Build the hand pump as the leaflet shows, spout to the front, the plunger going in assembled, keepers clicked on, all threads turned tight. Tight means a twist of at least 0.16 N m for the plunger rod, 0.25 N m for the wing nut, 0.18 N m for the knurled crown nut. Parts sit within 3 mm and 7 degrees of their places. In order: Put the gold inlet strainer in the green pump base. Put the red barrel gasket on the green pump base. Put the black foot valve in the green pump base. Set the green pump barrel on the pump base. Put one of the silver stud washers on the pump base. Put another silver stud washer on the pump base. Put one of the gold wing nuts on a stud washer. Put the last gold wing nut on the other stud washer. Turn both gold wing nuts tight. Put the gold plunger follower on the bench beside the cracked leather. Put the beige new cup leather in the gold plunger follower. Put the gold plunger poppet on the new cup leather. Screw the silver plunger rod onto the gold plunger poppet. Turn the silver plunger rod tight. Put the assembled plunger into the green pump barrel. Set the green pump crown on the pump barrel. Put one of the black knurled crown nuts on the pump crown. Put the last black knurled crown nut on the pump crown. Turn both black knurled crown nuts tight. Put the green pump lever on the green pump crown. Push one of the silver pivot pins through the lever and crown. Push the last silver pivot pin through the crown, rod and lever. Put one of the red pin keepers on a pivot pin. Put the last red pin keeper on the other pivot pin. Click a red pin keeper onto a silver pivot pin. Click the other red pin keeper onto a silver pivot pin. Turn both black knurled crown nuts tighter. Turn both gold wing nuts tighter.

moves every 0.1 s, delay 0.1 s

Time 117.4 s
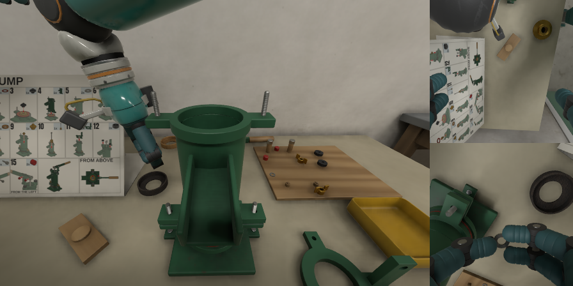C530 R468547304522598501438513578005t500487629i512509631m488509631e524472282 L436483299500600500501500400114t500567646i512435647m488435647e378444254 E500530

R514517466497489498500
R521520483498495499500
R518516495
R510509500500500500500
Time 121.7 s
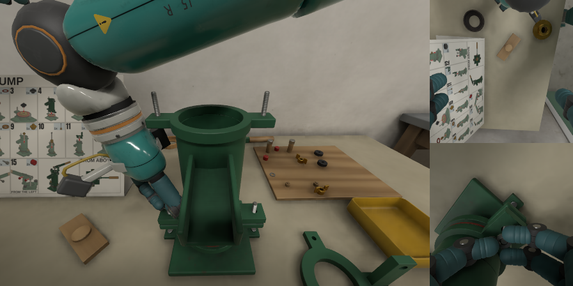C530 R480558293524597501429517568001t500489629i512509630m488506629e537477286 L436483299500600500502500400114t500567646i512435647m488435647e378444254 E500530

R502503500
R501503500
hold
hold
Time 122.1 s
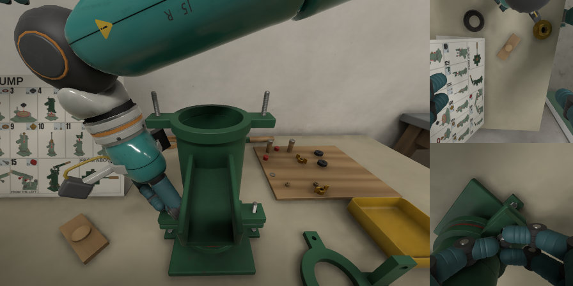C530 R480559293524597501429517568001t500489629i512509630m488506629e537477286 L436483299500600500501500400114t500567646i512435647m488435647e378444254 E500530

hold
Ri500497499
Rt500498500i500501500m500505501
Rt500494501i500506501m500510502
Rt500493501i500508500m500511501
Ri500508500m500510501
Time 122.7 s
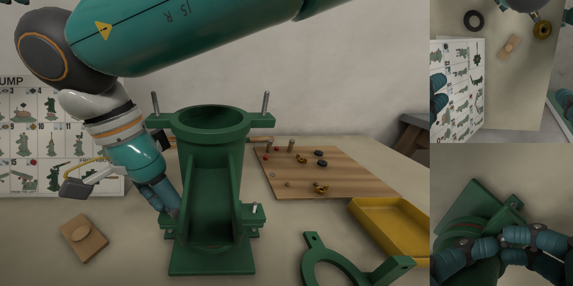C530 R480559293524597501429517568005t500488629i512510630m488509630e537477286 L436483299500600500502500400114t500567646i512435647m488435647e378444254 E500530

Rt500497500i500505500m500504500
Ri500502500
hold
Ri500499500
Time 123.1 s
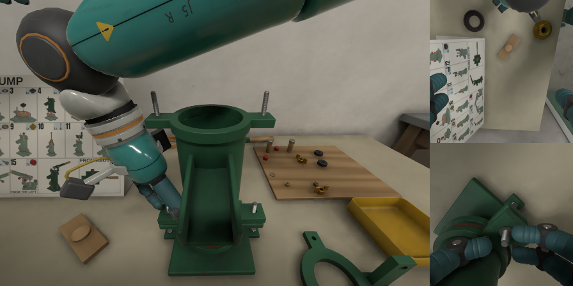C530 R481559293524597501429517568018t500482629i512517630m488517631e537477286 L436483299500600500502500400114t500567646i512435647m488435647e378444254 E500530

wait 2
R493493499t500497500i500503500m500503500
R484487501500501500500
R476485509501506500500
R474487519503513501500
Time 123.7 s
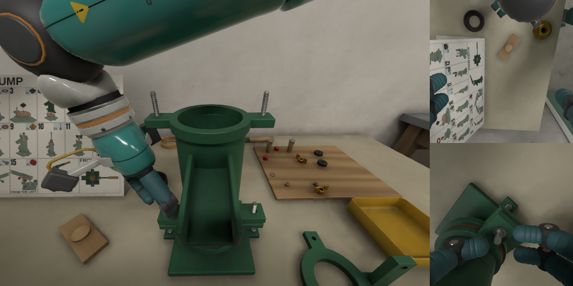C530 R474554295524597501432516571023t500479630i512520630m488520631e531476284 L436483299500600500501500400114t500567646i512435647m488435647e378444254 E500530

R485492532505522503500
R501499542507529504500
R516503541507532504500
R525503537507533504500
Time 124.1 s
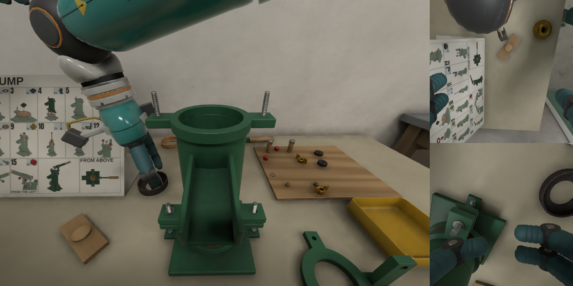C530 R473553310520598500466507594024t500479630i512520630m488520631e528476283 L436483299500600500501500400114t500567646i512435647m488435647e378444254 E500530

R531503533507533504500
R536503529506532504500
R540503527505532504500
R542503526505532504500
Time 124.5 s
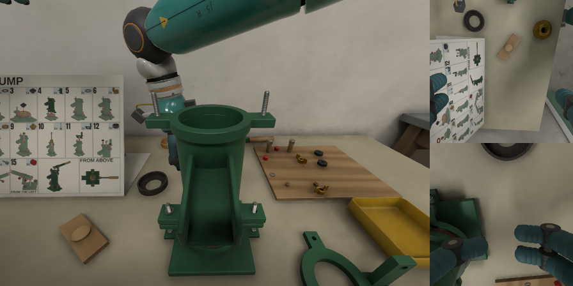C530 R489555324514599500515498599024t500479630i512520630m488520631e542477287 L436483299500600500502500400114t500567646i512435647m488435647e378444254 E500530

R543503524504533504500
R543503524504533504500
R544504522503533504500
R544504520503533504500
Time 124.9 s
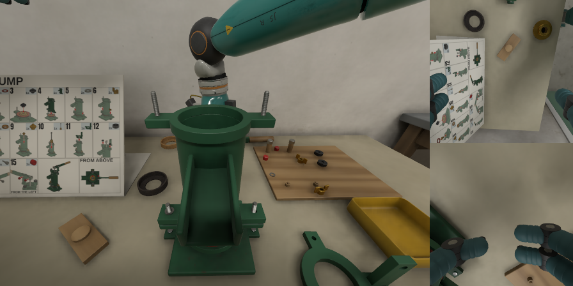C530 R505556333509600500556494582024t500479630i512520630m488520631e554477289 L436483299500600500501500400114t500567646i512435647m488435647e378444254 E500530

R543505515502533503500
R543506510502533503500
R544509501502533504500
R543512493501532504500
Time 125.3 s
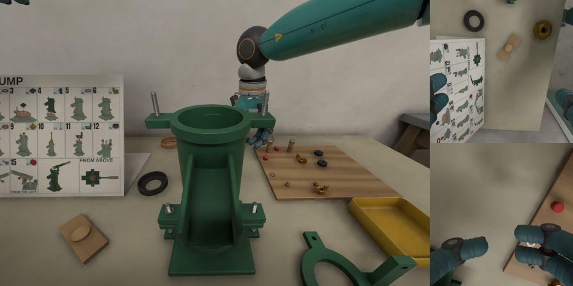C530 R525559339504600500590496544024t500479630i512520630m488520631e569478288 L436483299500600500502500400114t500567646i512435647m488435647e378444254 E500530

R539516488500529503500
R532520487500525503500
R519522491500515502500
R506520497
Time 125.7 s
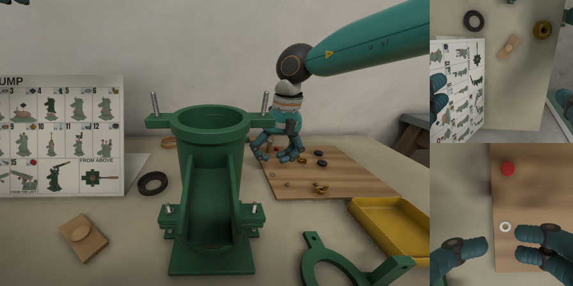C530 R540566334500600500600500504024t500479630i512520630m488520631e587480284 L436483299500600500502500400114t500567646i512435647m488435647e378444254 E500530

R500512500
hold
hold
hold
R500501500
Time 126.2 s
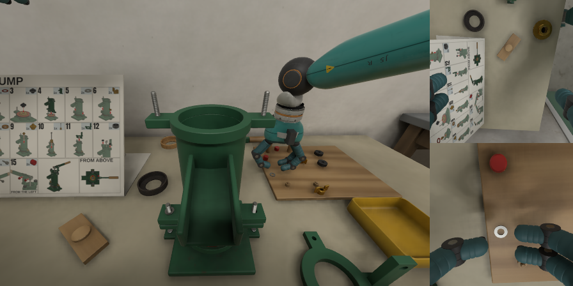C530 R541571334500600500600500503024t500479630i512520630m488520631e587484283 L436483299500600500502500400114t500567646i512435647m488435647e378444254 E500530

R499503500
R499505499
R500506499
R500506499
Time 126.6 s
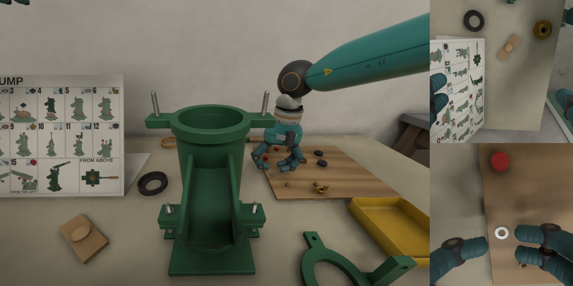C530 R541572333500600500600500503024t500479630i512520630m488520631e587484283 L436483299500600500501500400114t500567646i512435647m488435647e378444254 E500530

R500506499
R500505500
R500505500
R500506500
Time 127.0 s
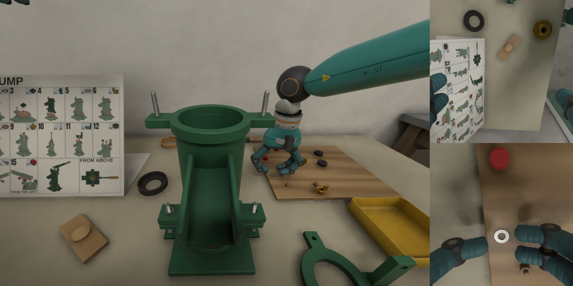C530 R541574333500600500600500503024t500479630i512520630m488520631e586486283 L436483299500600500501500400114t500567646i512435647m488435647e378444254 E500530

R500506500
R500506500
R500505500
R500504500
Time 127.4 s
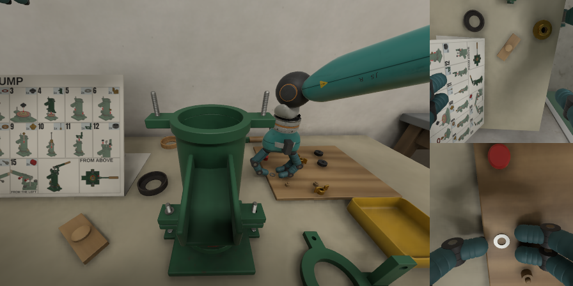C530 R541577333500600500600500503024t500479629i512520630m488520630e586487283 L436483299500600500501500400114t500567646i512435647m488435647e378444254 E500530

R500500500
hold
hold
Rm500500501
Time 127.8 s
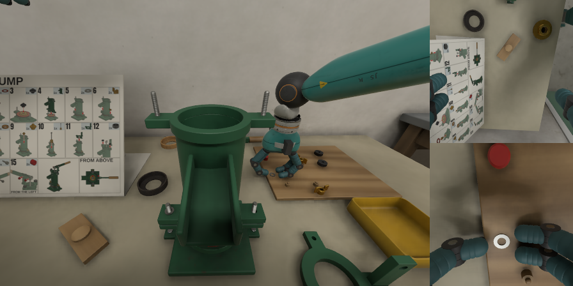C530 R541577333500600500600500503024t500479629i512520630m488520630e586487283 L436483299500600500501500400114t500567646i512435647m488435647e378444254 E500530

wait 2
Rt500505500i500495500m500495500
hold
Rm500495500
Rt500503500i500495500m500495500
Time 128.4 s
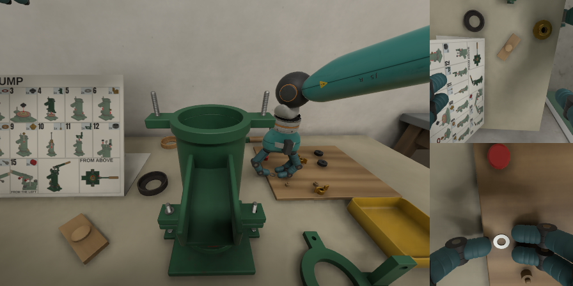C530 R541577333500600500600500503015t500483629i512516630m488516630e586487283 L436483299500600500501500400114t500567646i512435647m488435647e378444254 E500530

Rt500503500i500495500m500495500
Rm500495500
R500501500t500503500i500495500m500495500
R500502500t500504500i500495500m500495500
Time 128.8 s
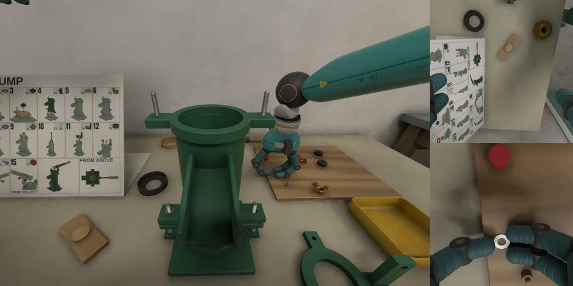C530 R541577333500600500600500503008t500486629i512512630m488511630e586487283 L436483299500600500502500400114t500567646i512435647m488435647e378444254 E500530

Rt500504500m500495500
Rt500499500i500500501m500500501
Rt500501499i500498499m500499499
Rt500502498i500498498m500498498
hold
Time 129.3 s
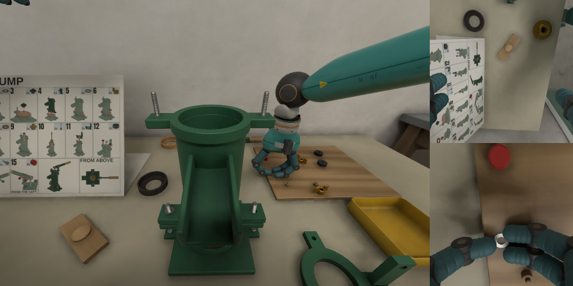C530 R541577333500600500600500503005t500486629i512509631m488509630e585487283 L436483299500600500502500400114t500567646i512435647m488435647e378444254 E500530

Rt500504498i500497499m500497499
hold
hold
R500490499500501500500
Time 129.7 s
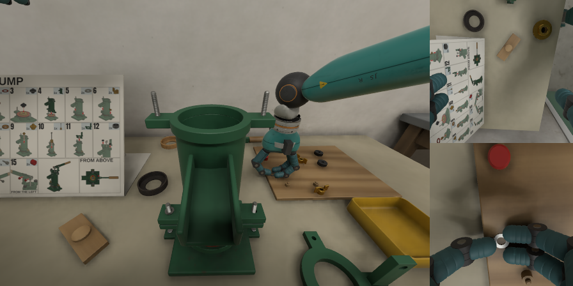C530 R541577333500600500600500503005t500487629i512509630m488509630e586487283 L436483299500600500501500400114t500567646i512435647m488435647e378444254 E500530

R499478495500503500500
R496468482500510503500
R494466466499519506500
R493466457497525508500
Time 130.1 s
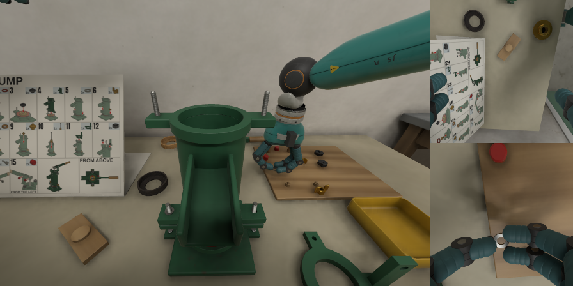C530 R540569329498600500600502495005t500487629i512509631m488509631e591482281 L436483299500600500502500400114t500567646i512435647m488435647e378444254 E500530

R491468451496528510500
R488471448495530510500
R485475448494530510500
R478487457494524508500
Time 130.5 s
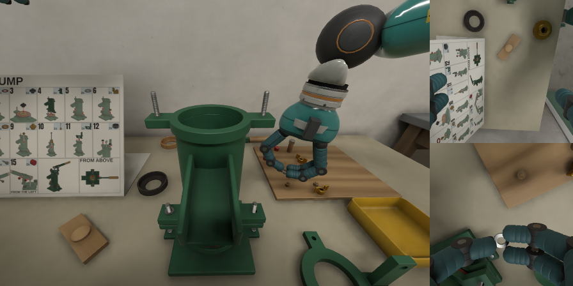C530 R535554309485599500589514456005t500487629i512509631m488509631e606475274 L436483299500600500502500400114t500567646i512435647m488435647e378444254 E500530

R472501468495517506500
R474510483497510503500
R481512495498503501500
R490508499
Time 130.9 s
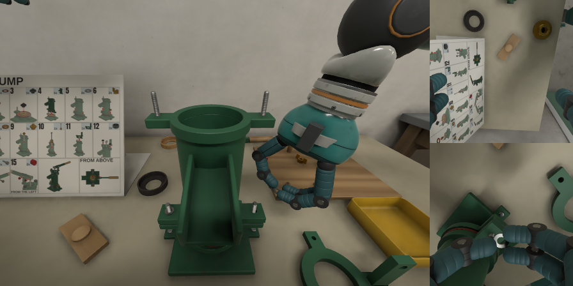C530 R525552295476597500572517432005t500487629i512509631m488509631e607477273 L436483299500600500502500400114t500567646i512435647m488435647e378444254 E500530

R498503500500500500500
hold
R500500500
R498501500
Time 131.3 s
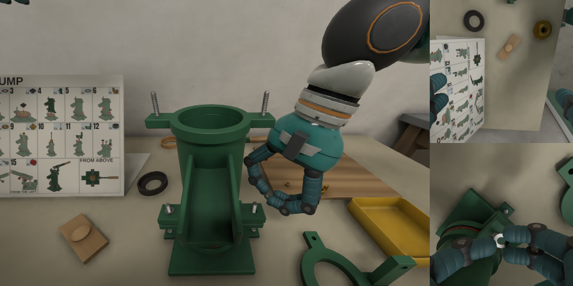C530 R522554295476597499571517432005t500487629i512509631m488509631e605479274 L436483299500600500501500400114t500567646i512435647m488435647e378444254 E500530

R493502498
R488503497e491501506
R487504497
R488505497
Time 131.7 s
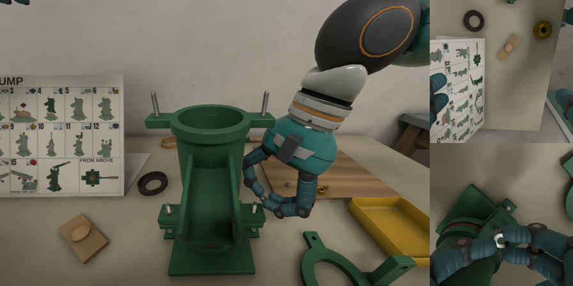C530 R520555294476597499571517432005t500487629i512509631m488509631e603479276 L436483299500600500502500400114t500567646i512435647m488435647e378444254 E500530

R493505498
hold
hold
R501500501
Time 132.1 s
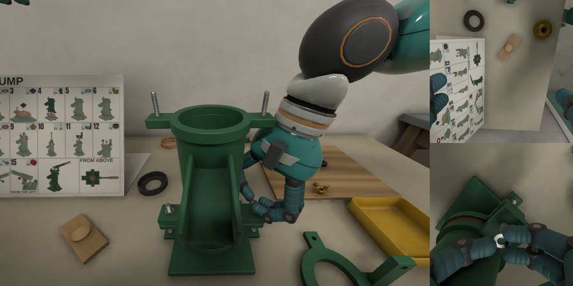C530 R516557293476597499571517432005t500487629i512509631m488509631e600481277 L436483299500600500502500400114t500567646i512435647m488435647e378444254 E500530

R501501502
hold
R501502500
Rt500503499i500497499
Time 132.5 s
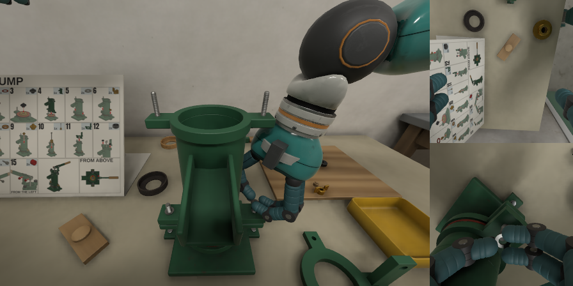C530 R516557294476597499571517432002t500488629i512509631m488507630e600481277 L436483299500600500501500400114t500567646i512435647m488435647e378444254 E500530

R500501500
Rm500499500
hold
hold
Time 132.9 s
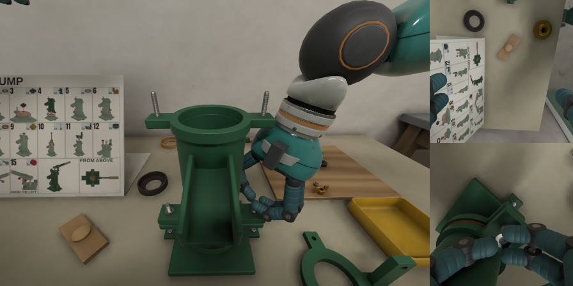C530 R517557294476597499571517432002t500488629i512509631m488506629e600481277 L436483299500600500502500400114t500567646i512435647m488435647e378444254 E500530

R499499499
R498499499
R498500500
hold
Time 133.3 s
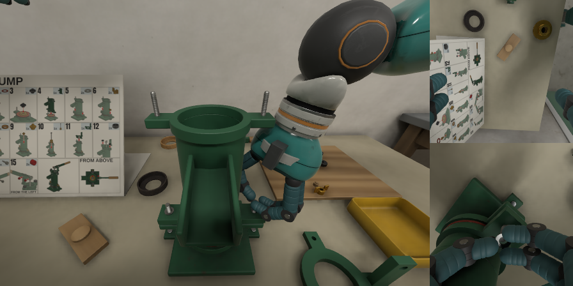C530 R516557294476597499571517432001t500489629i512509631m488505630e600481277 L436483299500600500502500400114t500567646i512435647m488435647e378444254 E500530

hold
R498500499
R497500499
hold
R497501499t500503499i500496498m500499500
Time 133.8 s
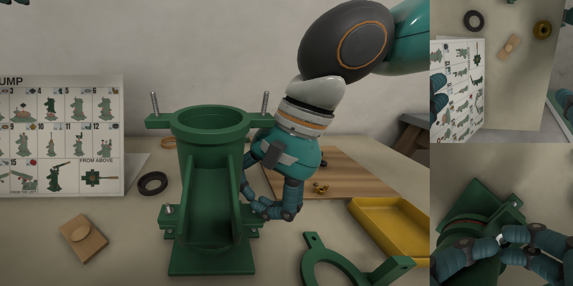C530 R516557294476597499571517432001t500489629i512509631m488505630e600481277 L436483299500600500501500400114t500567646i512435647m488435647e378444254 E500530

hold
hold
Ri500495498
R496501498
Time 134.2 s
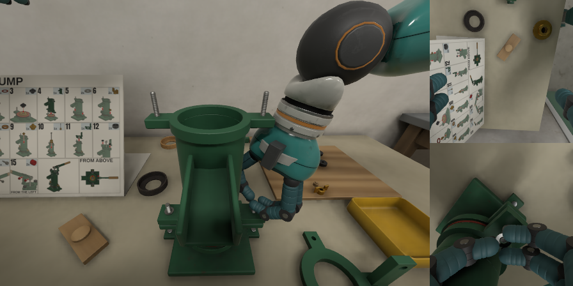C530 R516557294476597499571517432001t500489629i512509631m488505630e600481277 L436483299500600500502500400114t500567646i512435647m488435647e378444254 E500530

R495501498
R495501498
R495502498
hold
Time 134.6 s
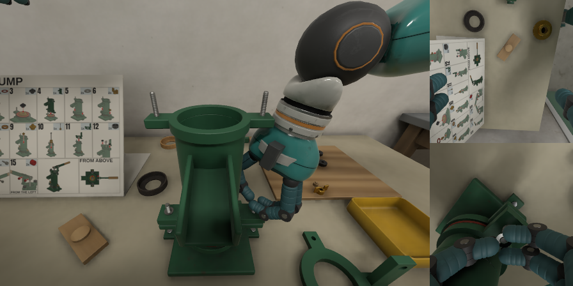C530 R516557294477597499571517432001t500489629i512510631m488505630e599481277 L436483299500600500502500400114t500567646i512435647m488435647e378444254 E500530

R496503498
R496503498
hold
hold
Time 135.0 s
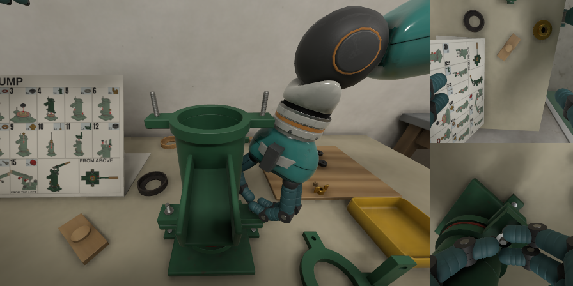C530 R516558294477597499571517432001t500489629i512510631m488505630e599482277 L436483299500600500501500400114t500567646i512435647m488435647e378444254 E500530

R500500500500500500500
hold
R499500500
Rt500503498m500499500
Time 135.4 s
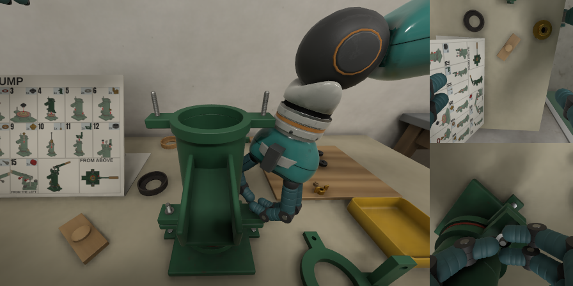C530 R516558294477597499571517432000t500489630i512509631m488505630e600482277 L436483299500600500502500400114t500567646i512435647m488435647e378444254 E500530

hold
R500500500
Ri500495498
hold
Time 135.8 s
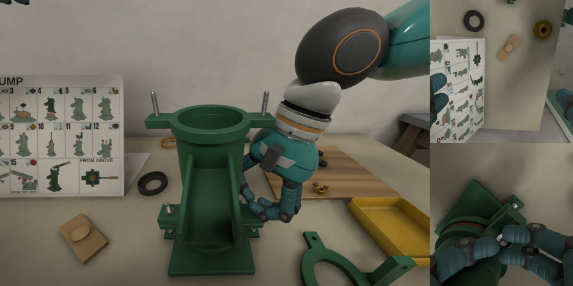C530 R516558294477597499571517432000t500489629i512509631m488504630e599482277 L436483299500600500502500400114t500567646i512435647m488435647e378444254 E500530

hold
Rt500503499
hold
Rt500501499i500500499m500502500
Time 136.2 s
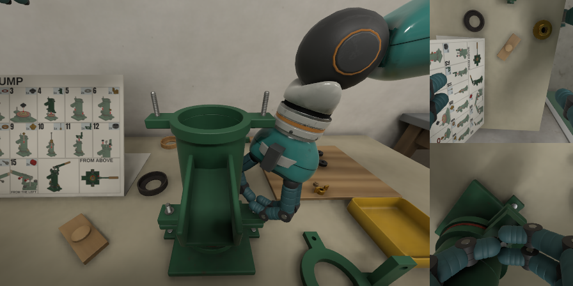C530 R516558294476597499571517432000t500490629i512506630m488504629e600482277 L436483299500600500502500400114t500567646i512435647m488435647e378444254 E500530

Rt500496500i500506500m500508501
Rt500492501i500510500m500512501
Rt500492501i500511501m500511501
Ri500509501
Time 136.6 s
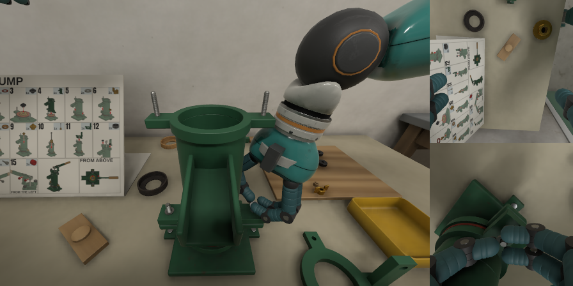C530 R516558294476597499571517432004t500488629i512510630m488509630e600482277 L436483299500600500502500400114t500567646i512435647m488435647e378444254 E500530

Rt500497500i500504501m500504500
hold
hold
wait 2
R506493499500500501500t500494500i500506500m500506500
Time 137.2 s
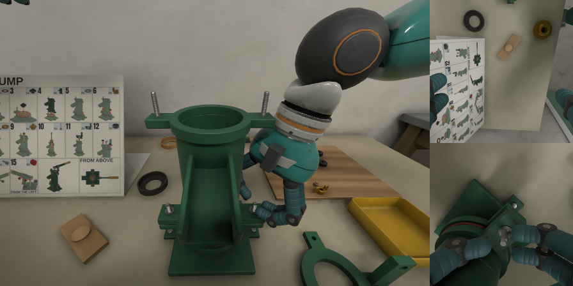C530 R516558294477597499571517432018t500482629i512517631m488517630e600482277 L436483299500600500501500400114t500567646i512435647m488435647e378444254 E500530

R513486499500501501500
R526485506499507500500
R536489515498515499500
R536495524498524500500
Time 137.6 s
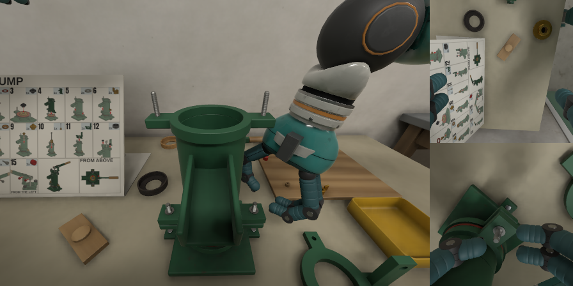C530 R525553296476597500566516426029t500476629i512523631m488522630e608477272 L436483299500600500501500400114t500567646i512435647m488435647e378444254 E500530

R531501530498531500500
R526504533497534500500
R524505533498534500500
R524505533498534501500e503500498
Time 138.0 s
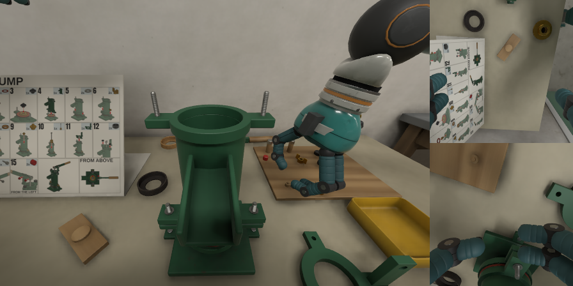C530 R537553307478597506531513406030t500476629i512523631m488523631e612477269 L436483299500600500502500400114t500567646i512435647m488435647e378444254 E500530

R524505533499534502500e502500498
R524505533499534503500e501503499
R523505533499534504500e500504499
R524506532499534504500
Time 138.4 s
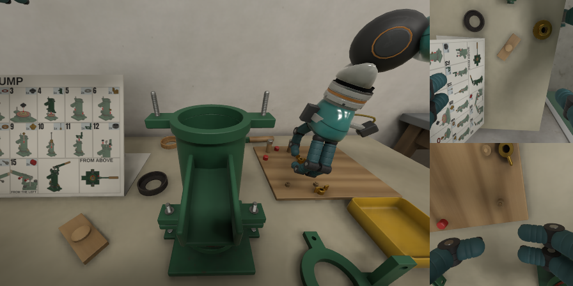C530 R547555322481597515479511403030t500476629i512523631m488523631e613477268 L436483299500600500502500400114t500567646i512435647m488435647e378444254 E500530

R524504533500534504500
R523506532500533505500
R522507532500533506500
R522511530500531506500
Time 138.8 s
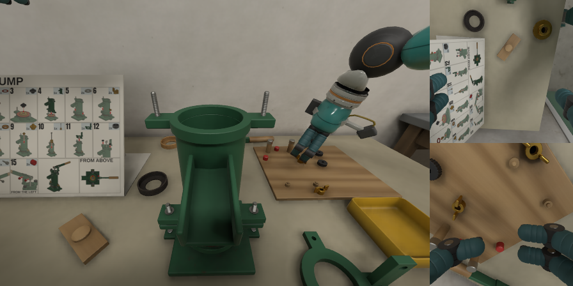C530 R558558337484596523433506426030t500476629i512523631m488523631e612480269 L436483299500600500501500400114t500567646i512435647m488435647e378444254 E500530

R519515526501526505500
R511517516501516503500
R503518506
R501512501
